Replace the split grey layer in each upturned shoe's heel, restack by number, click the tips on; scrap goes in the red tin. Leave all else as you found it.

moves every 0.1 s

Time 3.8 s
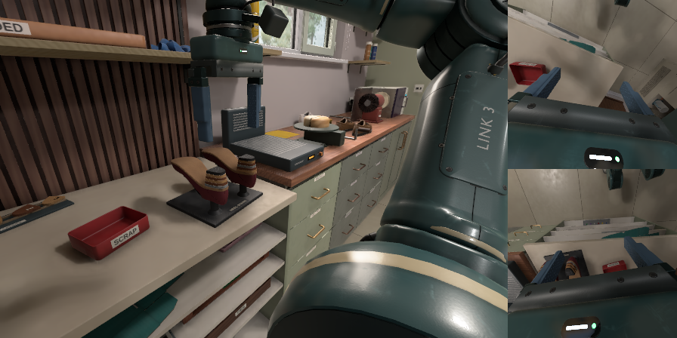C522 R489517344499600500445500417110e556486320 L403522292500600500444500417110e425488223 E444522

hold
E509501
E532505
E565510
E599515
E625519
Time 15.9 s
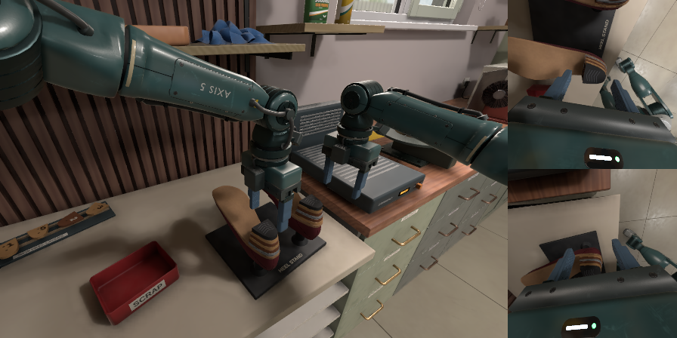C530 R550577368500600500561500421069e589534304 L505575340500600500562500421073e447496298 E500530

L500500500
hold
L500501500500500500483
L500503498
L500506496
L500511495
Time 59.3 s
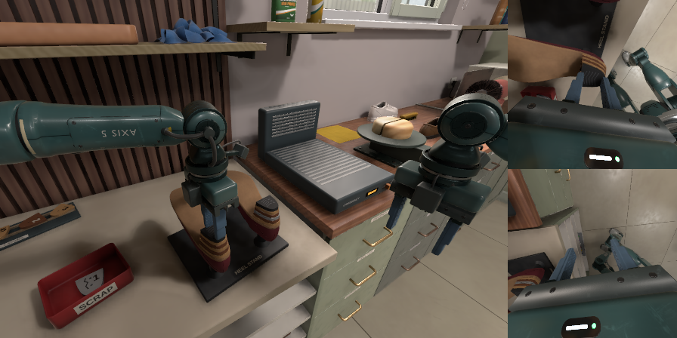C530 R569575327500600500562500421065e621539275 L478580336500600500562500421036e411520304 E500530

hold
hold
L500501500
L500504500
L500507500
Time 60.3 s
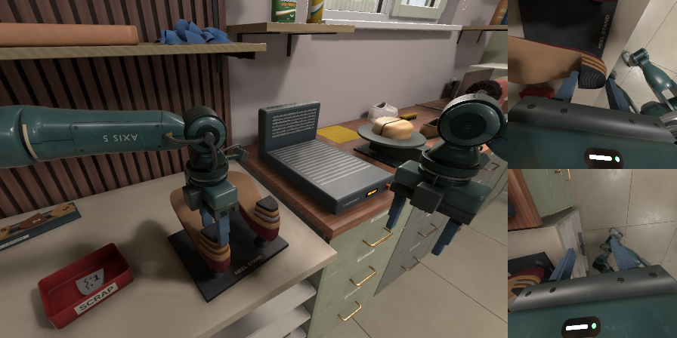C530 R569575327500600500562500421065e621539275 L478582336500600500562500421048e411521304 E500530

hold
L500500501
hold
L500499501
L500498501
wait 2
L500499501500500500510
L500500501
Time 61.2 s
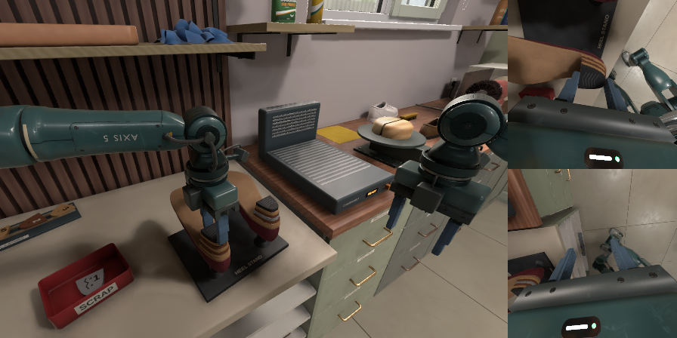C530 R569575327500600500562500421065e621539275 L478582336500600500562500421050e411521304 E500530

hold
L500500500
L500495500
L501489500
L504487502
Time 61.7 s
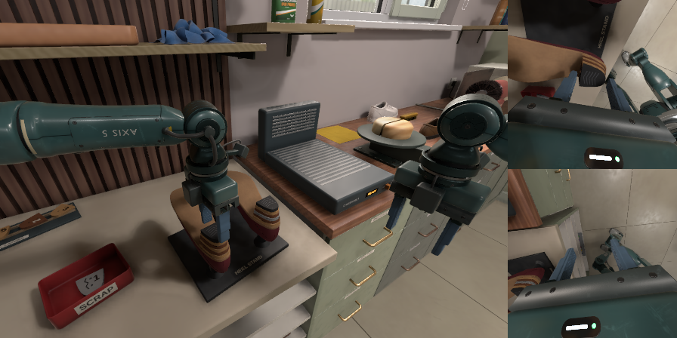C530 R569575327500600500562500421065e621539275 L479579336500600500562500421055e411520304 E500530

L508490506500500500503
L519495514
L529498522
L538500530
L542501533501500500500
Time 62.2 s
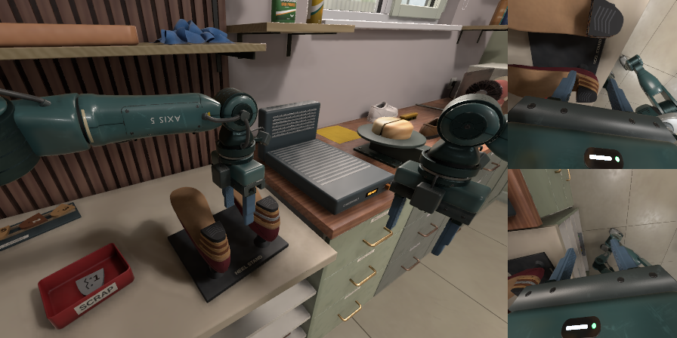C530 R569575327500600500562500421065e621539275 L492577347500600499562499421058e425520308 E500530

L542502532
L538502529
L527501522
L517501514
L507500507
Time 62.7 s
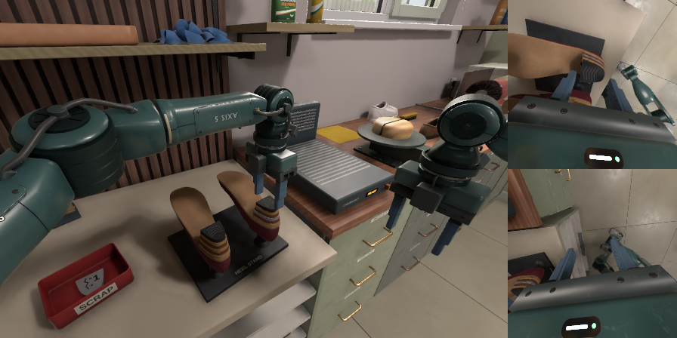C530 R569575327500600500562500421065e621539275 L507577358500600499562500421058e448524310 E500530

hold
hold
L500500500
L500501500500500500497
L500504500
L500508500
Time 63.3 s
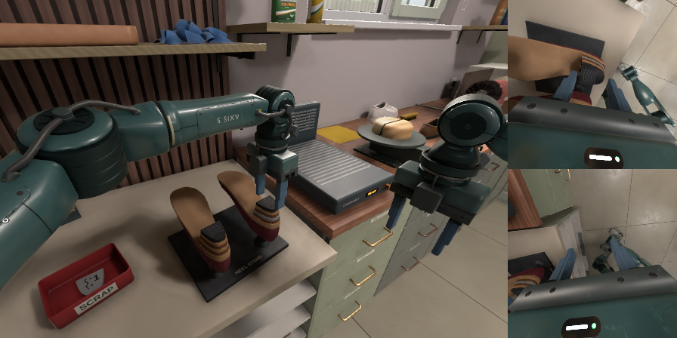C530 R569575327500600500562500421065e621539275 L507578358500600500562500421055e449525310 E500530

L500511500
L500510500
L501507501
L500503501500499500482
L500501500
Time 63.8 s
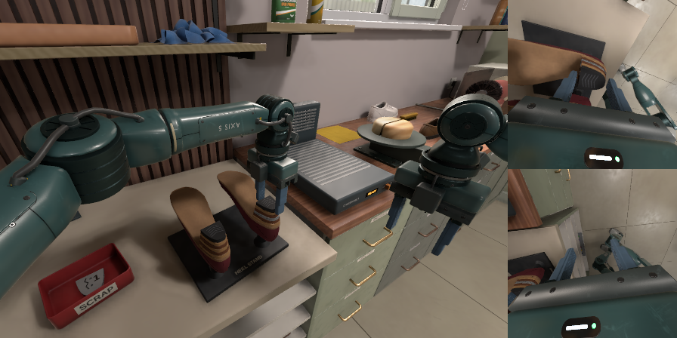C530 R569575327500600500562500421065e621539275 L507582358500600500562500422051e449527311 E500530

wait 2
L500499500
L500495500
L500491500
L500485500
L499479499501501500500
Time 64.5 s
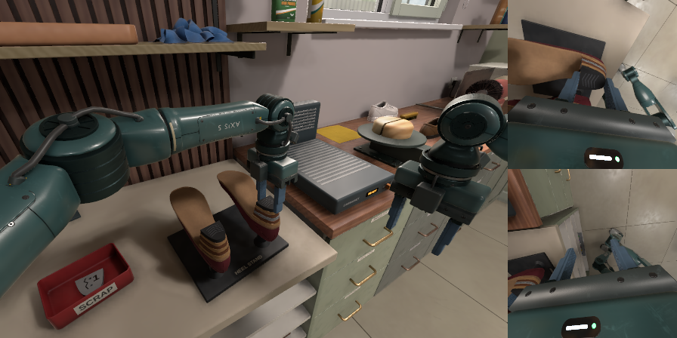C530 R569575327500600500562500421065e621539275 L507580358500600500562500422045e449526310 E500530

L494482495500503500500
L487494491499506500500
L475498486499510500500
R499500500500500500497 L465499479500515500500
R495500502500500500497 L458500473500518500500e444492493
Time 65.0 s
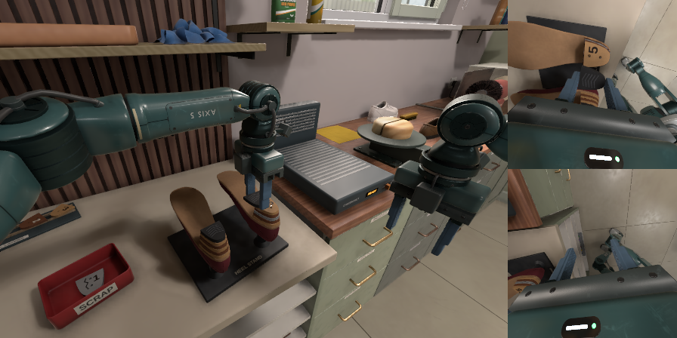C530 R569575327500600500562500421062e621539275 L498575353500600500551500414045e435522310 E500530

R488501506 L455502471499520500500
R477501512e486495520 L453502471499521500500
R466502517 L452502471499521500500
R458501521 L452502471499521500500
R453502523 L453503471499521501500
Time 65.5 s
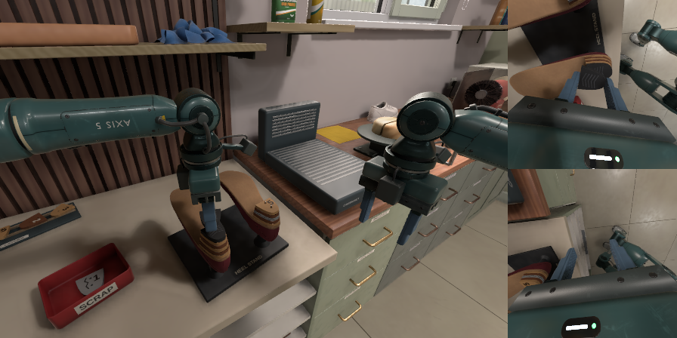C530 R558575332500600500562500421062e613538287 L476576339501600501520501402045e407521302 E500530

R451503525 L453507472499522501500
R451503525 L454513473499524500500
R451503525 L458524478499526500500e461515473
R451502525501500500500 L464535485500527500500e470517477
R451503525 L474545494500526500500e480520485
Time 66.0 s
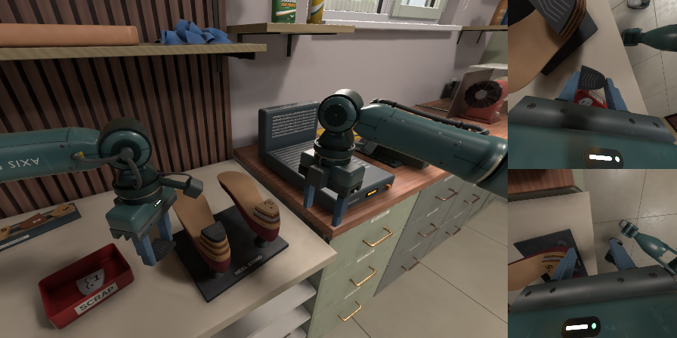C530 R532577345500600499562499421062e591537304 L453583326500600500478500403045e386528289 E500530

R452502525 L483551500500524500500
R455502523 L489553505500522500500
R461502520 L492552507500521500500
R472501514 L495546506500518500500
R483500509 L497539505500514500500
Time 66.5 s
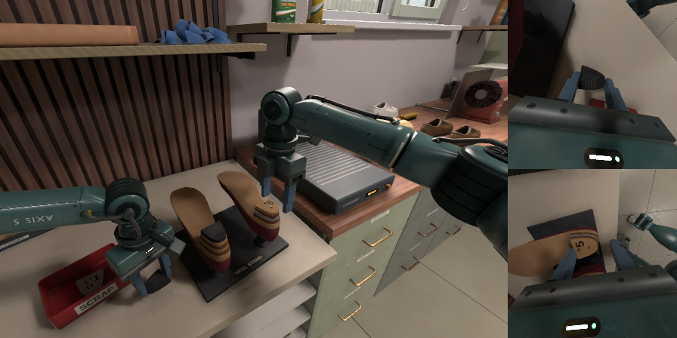C530 R508578356500600499562499421062e568537311 L446612328500600499438500421045e384539288 E500530

R493500504 L498526503501507500500
L499516501501503500500
L500507500
L500502500
R500500501
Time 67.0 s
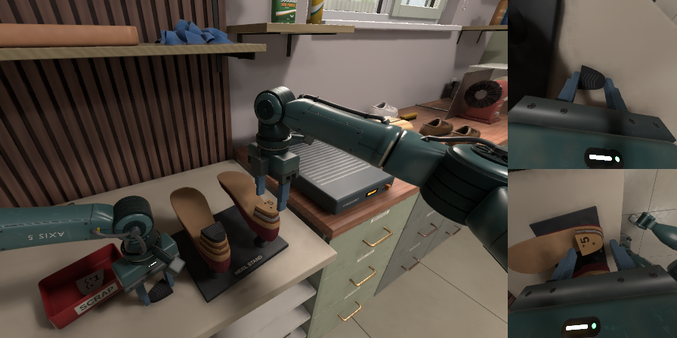C530 R506578357500600500562500421062e565536312 L445619329500600500433500426045e385543289 E500530

hold
hold
R500503501e500497500 L500501500500500500510
R499507501500499499500
R499512501
